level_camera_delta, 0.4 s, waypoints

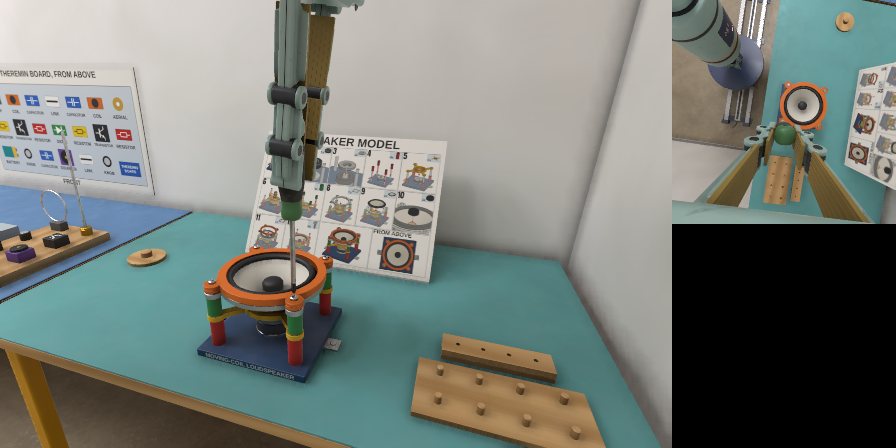R -44 82 406, -11 99 4, 29 -1 96, 31. Camera 375, 1 36 93, 100 -2 0

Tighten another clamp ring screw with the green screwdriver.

R500508500500500500494
